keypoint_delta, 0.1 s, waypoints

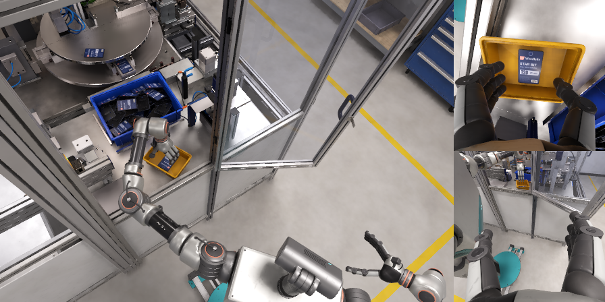R 596 1192 246, -72 37 58, 61 -7 79, 126, tips 0 -75 145, 23 74 147, 0 74 147, -23 74 147. L -176 1431 745, 4 100 -4, -86 5 51, 84, tips 0 52 145, 23 -49 147, 0 -49 147, -23 -49 147. Base. Camera 2465, 8 88 48, 100 -9 0

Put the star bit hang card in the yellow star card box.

R500500501 L499477506494500499501499494t500502500i500497500m500498500r500497500 B500500500
